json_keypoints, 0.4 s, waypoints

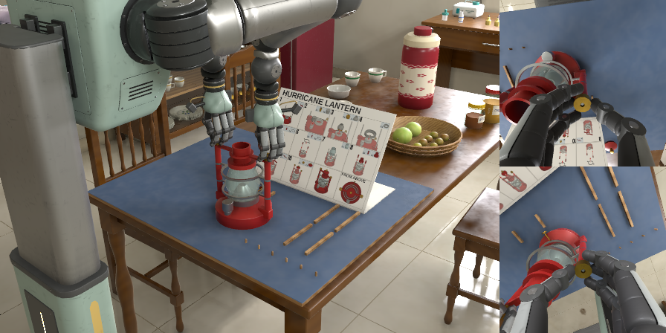R 472 -99 235, -1 0 -100, -45 -89 0, 20, tips 0 -19 145, 23 8 147, 0 19 147, -23 8 146. L 468 81 234, 0 0 -100, 19 98 0, 20, tips 0 19 145, 23 -8 147, 0 -18 147, -23 -8 147. Base. Camera -575 -951 863, 68 59 -44, 65 -76 -3
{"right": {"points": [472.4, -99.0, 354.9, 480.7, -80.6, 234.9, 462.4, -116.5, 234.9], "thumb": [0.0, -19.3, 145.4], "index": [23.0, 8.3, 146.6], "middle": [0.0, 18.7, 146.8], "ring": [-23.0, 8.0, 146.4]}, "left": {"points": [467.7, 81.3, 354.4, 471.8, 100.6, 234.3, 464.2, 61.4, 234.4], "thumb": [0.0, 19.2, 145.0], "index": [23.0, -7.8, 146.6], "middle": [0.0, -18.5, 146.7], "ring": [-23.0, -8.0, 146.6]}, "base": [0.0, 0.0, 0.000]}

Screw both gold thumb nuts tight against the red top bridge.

{"right": {"points": [472.6, -98.3, 354.4, 484.8, -95.8, 234.4, 460.0, -100.4, 234.4], "thumb": [0.0, -15.9, 144.4], "index": [23.0, 7.6, 146.3], "middle": [0.0, 11.5, 144.6], "ring": [-23.0, 7.7, 146.1]}, "left": {"points": [467.4, 80.8, 353.9, 478.6, 86.0, 233.9, 456.0, 75.1, 234.0], "thumb": [0.0, 14.8, 143.5], "index": [23.0, -7.7, 146.7], "middle": [0.0, -11.6, 144.5], "ring": [-23.0, -7.8, 146.6]}, "base": [-0.2, 0.0, 0.000]}
